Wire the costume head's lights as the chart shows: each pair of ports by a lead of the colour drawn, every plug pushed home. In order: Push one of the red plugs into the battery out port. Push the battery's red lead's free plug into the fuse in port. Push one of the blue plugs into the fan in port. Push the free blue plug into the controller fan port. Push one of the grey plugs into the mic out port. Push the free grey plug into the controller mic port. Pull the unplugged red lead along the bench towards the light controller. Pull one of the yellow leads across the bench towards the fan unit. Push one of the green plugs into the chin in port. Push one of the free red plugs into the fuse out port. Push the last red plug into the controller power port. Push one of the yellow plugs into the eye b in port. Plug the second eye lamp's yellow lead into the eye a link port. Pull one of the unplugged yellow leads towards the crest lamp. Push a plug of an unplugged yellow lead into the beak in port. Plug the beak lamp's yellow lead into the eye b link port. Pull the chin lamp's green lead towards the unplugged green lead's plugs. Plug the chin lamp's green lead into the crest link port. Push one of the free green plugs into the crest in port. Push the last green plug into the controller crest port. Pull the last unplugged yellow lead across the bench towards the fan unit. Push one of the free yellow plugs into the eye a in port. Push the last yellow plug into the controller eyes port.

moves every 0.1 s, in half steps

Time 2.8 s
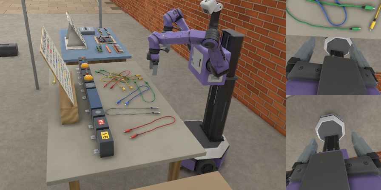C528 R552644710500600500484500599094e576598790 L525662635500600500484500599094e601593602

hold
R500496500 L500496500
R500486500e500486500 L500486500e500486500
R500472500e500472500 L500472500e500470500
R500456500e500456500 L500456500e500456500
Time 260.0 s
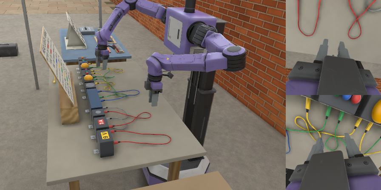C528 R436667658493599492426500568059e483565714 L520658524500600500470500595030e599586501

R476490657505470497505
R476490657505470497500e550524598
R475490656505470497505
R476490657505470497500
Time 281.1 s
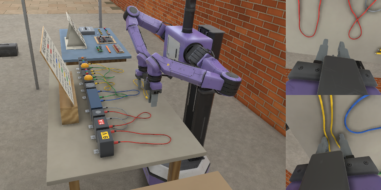C528 R509691631500600500404500470045e485582691 L520658522500600500472500596030e601617501

R500488500 L527500441
R500462500 L517500462498498501500
R501436497500500500496e518468529
R507414473e521460515
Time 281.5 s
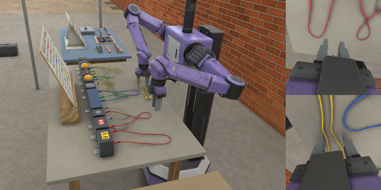C528 R509687631500600500404500471050e486579694 L524658514500600500471500596030e605620503

R513410441500498500492
R521436396500496500500
R530472365500496500494e511498379
R533496351500496500500e509518361
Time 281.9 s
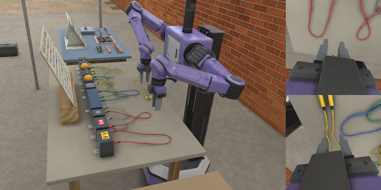C528 R512673616499600500405500469032e489574684 L524658514499600500470500596030e605621503

R533506358499496498497e514528370
R526506388e517526401
R518504421497498499500e515522432
R511502456
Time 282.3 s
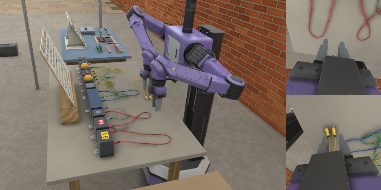C528 R516674595500600500406500467029e492578665 L524658514500600500470500596030e605620503

hold
hold
hold
hold
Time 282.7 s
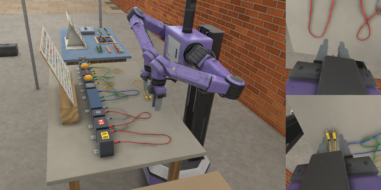C528 R517674593500600500406500467029e493579663 L524658514500600500470500596030e605620503

R500522493500502500494
R502544485500506500490
R504568479500508500500
R504576479500508500500e501544460
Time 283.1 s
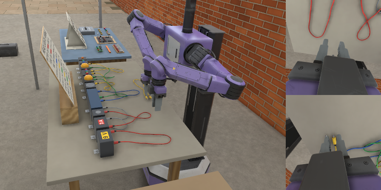C528 R517682590500600500405500470019e493582659 L524658514500600500470500596030e605620503

R503568486
R503552493
R499532498
R499518503
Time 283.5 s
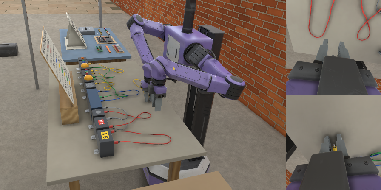C528 R518691589500600500404500472019e493588654 L524658514500600500470500596030e605620503

R496508512
R492502526
R489500535
R489498540
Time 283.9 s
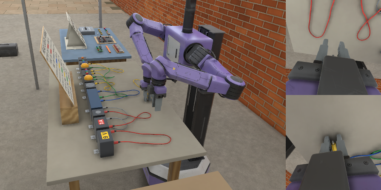C528 R516692592500600500404500472019e492587656 L524658514500600500470500596030e605620503

R491500538e487492529
R490500534
R493500523
R497500514
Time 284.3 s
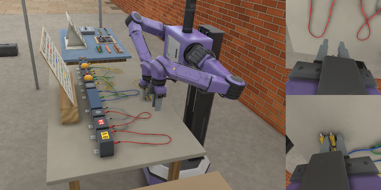C528 R515692599500600500404500472019e490586661 L524658514500600500470500596030e605620503

R499500505
hold
hold
R500500500500500500480
hold
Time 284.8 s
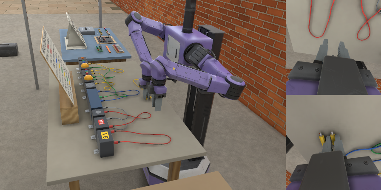C528 R514692599500600500404500472011e490586661 L524658514500600500470500596030e605620503

hold
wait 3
R500470500
R497442502500502500500
R483414506500512500500e504454542
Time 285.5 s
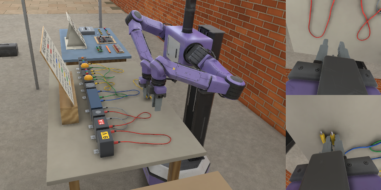C528 R514688599500600499404500472011e491583663 L523658514500600500470500596030e605620503

R462410514500524500500e503452555
R432432523500544500500e499462559
R406464529500560500500e496476554
R387488534500572500500e494488548
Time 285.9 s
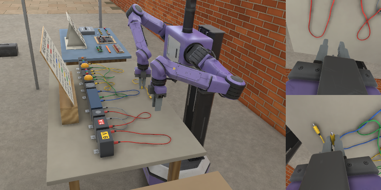C528 R504675602500600499400500494011e490576672 L524658514499600500470500596030e605620503

R383498534500574500500e493494542
R381500535500576500500e494496536
R382500537501576502500e494500529
R382500537501574502500
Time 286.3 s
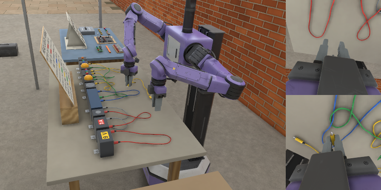C528 R486675607500600499406500534011e489575679 L524658514499600500470500596030e605620503

R382498537500574500500
R382498537500574500500
R382500537500576500500
R384502533500574500500e489520502
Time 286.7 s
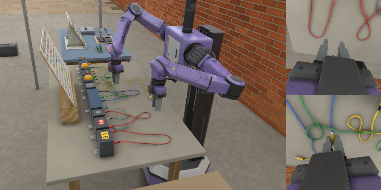C528 R463675615500600500435500576011e488576682 L524658514499600500470500596030e605620503

R388508531501570502500e485528495
R399524522501556502500
R414540513501540502500
R438548502500522500500
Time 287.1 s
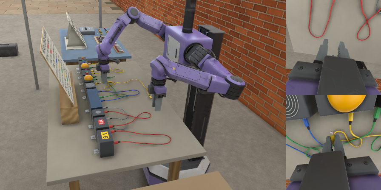C528 R445678619500600500466500594011e485583680 L524658514499600500470500596030e605620503

R460544496
R481530495498502501500
hold
hold
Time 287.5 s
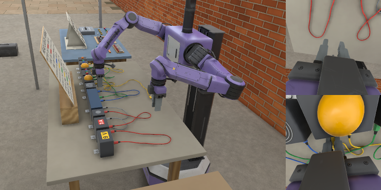C528 R439684619500600500471500596011e484588677 L523658514500600500470500596030e605620503

hold
hold
R495500496
R490500495
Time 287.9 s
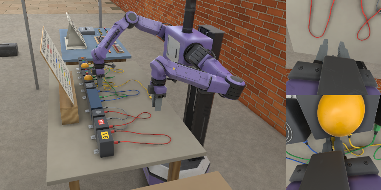C528 R439684619500600500470500596011e483589677 L524658514500600500470500596030e605620503

R484502493
R482500494
R482500494501500502500
R484500496
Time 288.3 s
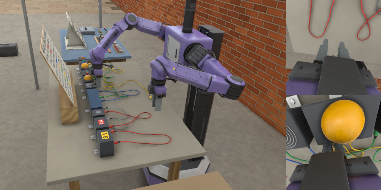C528 R436685618500600500470500596011e483591676 L524658514500600500470500596030e605620503

R482498494
R480498494
R480500494
hold
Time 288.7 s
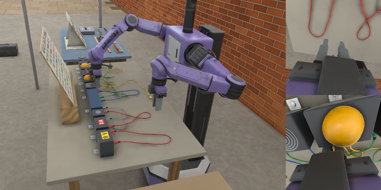C528 R436684617501600501470499595011e483593674 L524658514499600500471500596030e605620503

hold
hold
R481500493
R478500490
hold
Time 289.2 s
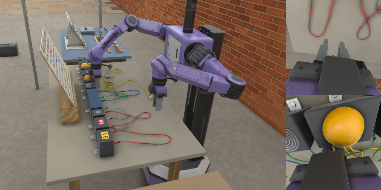C528 R435684617501600501470499595011e483593674 L524658514499600499470500596030e605620503

R479500492
hold
hold
R482500494 L487506522502488499500
R481500493 L477512547502476499500
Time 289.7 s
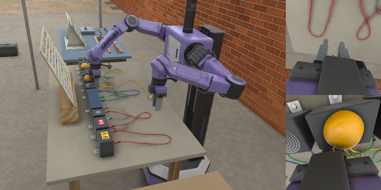C528 R434685617501600501470499595011e483594673 L524658515499600500469500595030e605620503

L464518583502460499500
L456524604499448498500
R490500495 L451526619500440500500
R496500498497500502516 L449528624502438499500
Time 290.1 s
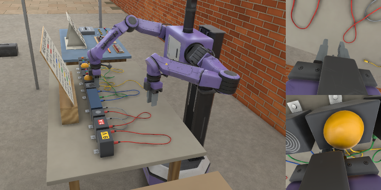C528 R434685617501600501470499595011e483594673 L519661529500600499448501585030e594612500

L450526626503438501500
R502502499 L454526629503438501500
R501500502 L465524631501436502500
L476524634501436502500e374438532
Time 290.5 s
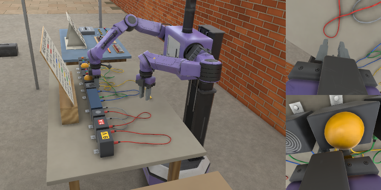C528 R434684616500600500470500596027e483592674 L509666553500600499417501556030e573599501

R501496502 L493524635501436502500e381446542
R500492500 L507524631503438501500e390452550
R505478501 L521520616503444501500e408448556
R512464504 L530516603503454501500e425402581
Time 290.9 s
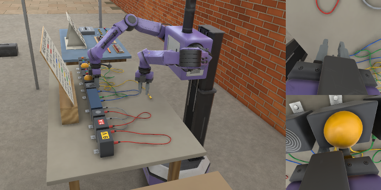C528 R434684617500600500470500595027e483592675 L509670573501600499403501526030e553589510

R517452508 L536514590503460501500e445340632
R530444538e511446549 L543514586501460502500e464300695
R543438574e519428582 L548514583500456500500e492312737
R553444610500500500500e528422612 L544512572499460503500e510368712
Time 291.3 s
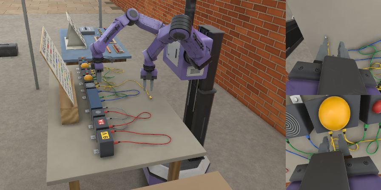C528 R438676620500600500470500596027e485582682 L516673590501600500400501501030e545559539

R560456632e538428624 L533510555499468503500e517426656
R562466640502500499500e545442632 L520506532501482502500e513466586
R561472639502500499503e555454633 Le507486538
R560474641e562466633
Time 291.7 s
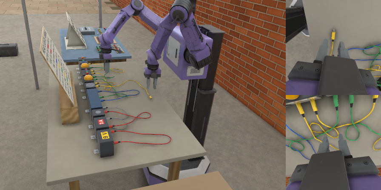C528 R449667646499600499470500595030e493571705 L522674599500600499401500483030e547550560

R560474644e574478633
R562472647e584490634
R561472646e593506633
R560474637e598518623
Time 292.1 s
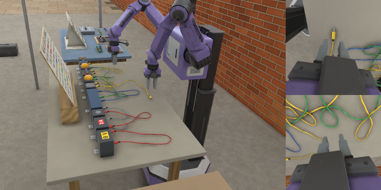C528 R459662671499600499470500596030e507568729 L522674599500600500401500483030e547550560

R554478624e598532611
R545484597e577572608
R533490569e547636607
R518496541e520636579
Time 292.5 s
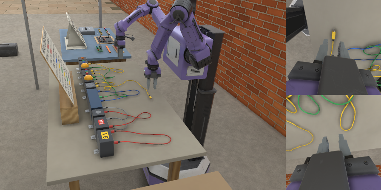C528 R468658689499600499470501595030e522581750 L522674599500600500401500483030e547550559

R505500523e506588541
Re499530510
hold
hold
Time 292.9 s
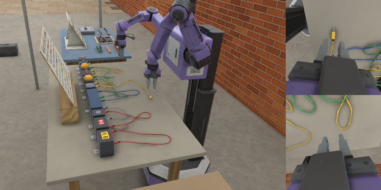C528 R468658691499600499470500595030e523592755 L521674599500600500401500483030e547550560

L501522502500492500500
L499544505500486500500
L499566505500482500500e467514600
L497574507501484502500e465522612
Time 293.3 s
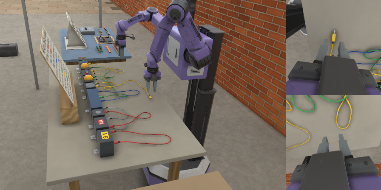C528 R468658691500600500470500595030e522592755 L521681600501600500403501477030e543551568

L499568503501488502500e470528600
L500552500e475526571
L499532498
L499516498
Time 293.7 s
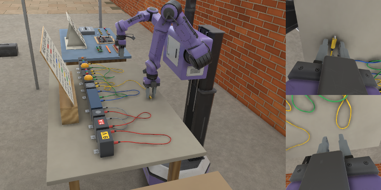C528 R468658692500600500470500595030e523592755 L521691600500600500404500472030e538555582

L500508500
L501502502500500500470
hold
hold
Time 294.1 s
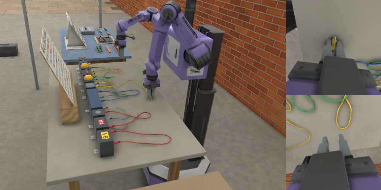C528 R468658692500600500470500595030e523592755 L521692600500600500404500472013e538556584

hold
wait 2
L500496500
L499472498
L498446497498502501500e545464470
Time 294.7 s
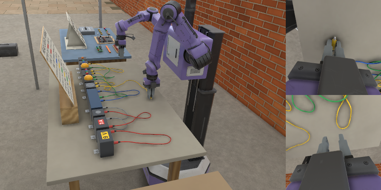C528 R468658692500600500470500595030e523592755 L521690600500600500404500472011e539555583

L487420489500512500500e561454446
L471412480500524500500e556460423
L444432466499544498500e522484405
L420464450499560498500
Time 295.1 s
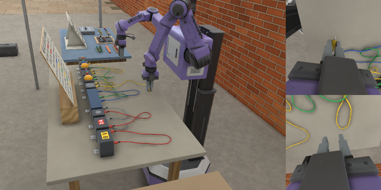C528 R468658692499600500470500595030e522592755 L517676598499600500401499485011e548548570

L404490442499570498500
L399498438500574500500
L399500438499576503500e463552408
L400500436499576503500e466558410
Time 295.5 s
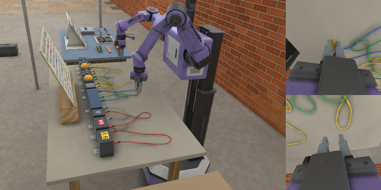C528 R468658692500600500470500595030e523592755 L500675587500600501404500528011e541555553

L400502436498576501500e468564417
L399502435498576501500
L398502436498576501500
L399500438498574501500
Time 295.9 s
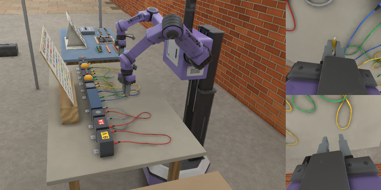C528 R468658691500600500470500595030e523592755 L482675576500600500427500568011e536567540

L403502440500574500500e471570457
L405508443501570502500e469572465
L413524450501556502500e466572479
L424540460499540503500e463566497
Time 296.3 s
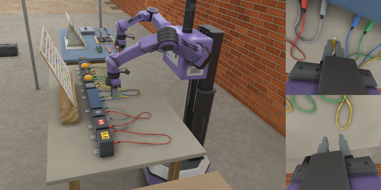C528 R468658691500600500470500595030e523592755 L466677566501600500461500592011e530579533

L443546476499522503500e466556506
L462542488
L479526496
hold
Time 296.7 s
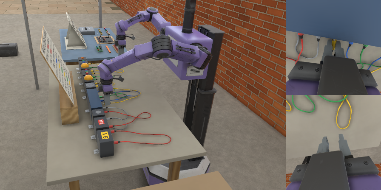C528 R468658692500600500470500595030e523592755 L458684562500600500470500595011e525587534

L498502501500500500500
hold
hold
L493500500501502495500
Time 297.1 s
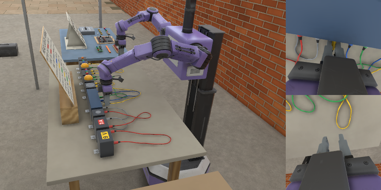C528 R468658692500600500470500595030e523592755 L457684562500600500470500595011e525588535

L486498499502502492500
L482498497
L482500497
L482500494
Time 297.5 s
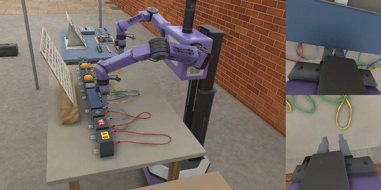C528 R468658692500600500470500595030e523592755 L454684562504600501471500596011e523590537

L482500494
L481498495
L481498495
hold
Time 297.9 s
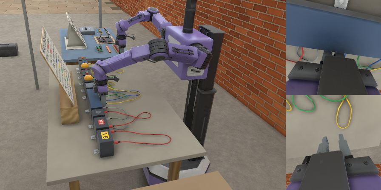C528 R469658692499600500470500595030e523592755 L453684561505600501471500596011e521592538

hold
hold
hold
hold
R478490479499500503500e480476482 L486500497
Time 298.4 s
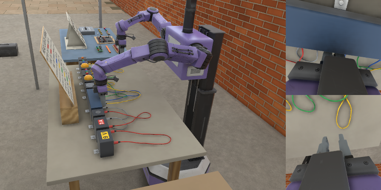C528 R468658691499600500470500595030e522592755 L452684561505600501471500596011e521592538

R456480452499500505500e456450459 L482500494
R427466415498500508500e431422425
R409458389497500511497e419416402
R395452374495500515500 L492498498
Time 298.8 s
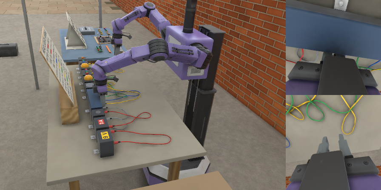C528 R459653680495600500471499596027e512580744 L452684561505600501470501596011e521593539

R392450369493498516500 L497500499501500502516
R398450375492498514500 L498498501
R409454385494498513500e447474397
R429462410496500512500e458488420 L499496498
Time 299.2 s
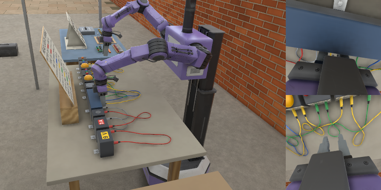C528 R441645659488599497470499595027e501571723 L452684561504600501470500596027e521592538

R449472435496500509500 L502490499
R471484464 L508470498
L516446500e523468484
L529418487499500503500e544448469
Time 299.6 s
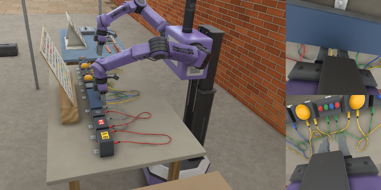C528 R434641651484599496470499595027e497570716 L453680561504600501470500596027e523589537

R501498502 L540400469498500508500e562436455
L546392441496500512500e582430443
L549396423495500515500
L550400413494500518500
